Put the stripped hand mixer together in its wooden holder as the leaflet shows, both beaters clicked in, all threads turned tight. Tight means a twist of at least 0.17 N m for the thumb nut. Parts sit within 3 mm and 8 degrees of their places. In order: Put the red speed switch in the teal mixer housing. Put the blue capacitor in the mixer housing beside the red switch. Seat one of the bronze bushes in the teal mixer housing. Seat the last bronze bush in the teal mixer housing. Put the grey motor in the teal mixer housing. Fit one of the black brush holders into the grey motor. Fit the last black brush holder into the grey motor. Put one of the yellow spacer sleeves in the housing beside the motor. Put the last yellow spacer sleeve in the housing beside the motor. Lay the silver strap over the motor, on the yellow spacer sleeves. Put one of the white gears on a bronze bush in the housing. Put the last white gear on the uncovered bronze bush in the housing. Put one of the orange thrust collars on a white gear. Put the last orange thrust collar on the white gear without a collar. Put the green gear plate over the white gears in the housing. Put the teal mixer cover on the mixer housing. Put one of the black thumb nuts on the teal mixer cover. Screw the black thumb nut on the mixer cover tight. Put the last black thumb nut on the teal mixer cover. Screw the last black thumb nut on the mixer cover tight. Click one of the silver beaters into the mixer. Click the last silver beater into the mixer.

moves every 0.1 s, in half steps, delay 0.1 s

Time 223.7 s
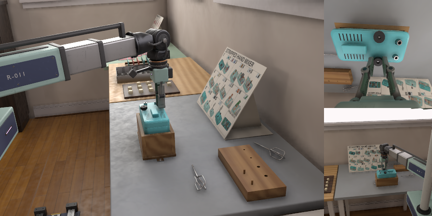C521 R489605531500600500475500597021e470549516

R500500500500614500500
R500500500500640500500
R500500500500650500500
R500500500500652500500
R500500500500654500500
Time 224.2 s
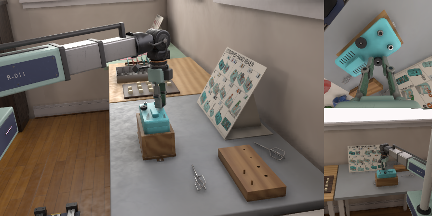C521 R489605531499600500562500579021e470549516

R500500500500654500500
R500500500500654500500
R500500500500654500500
R500500500500654500500
R500498500498654500500
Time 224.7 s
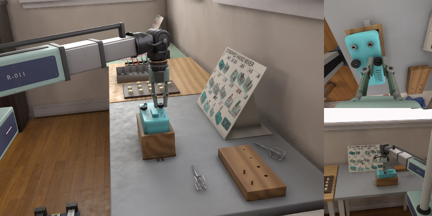C521 R489605531500600500599500483021e470549516

R500498500498654500500
R500498500498654500500
R500498500500654500500
R498498500500654500500
R498498500500654500500
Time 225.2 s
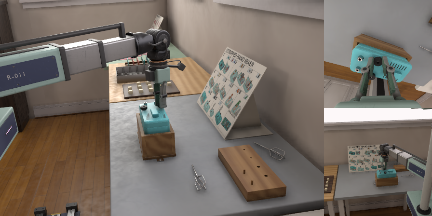C521 R489605531500600500543500410021e470549516

R498498500500654500500
R500498500500654500500
R500498500500654500500
R500498500500654500500
R500498500500654500500
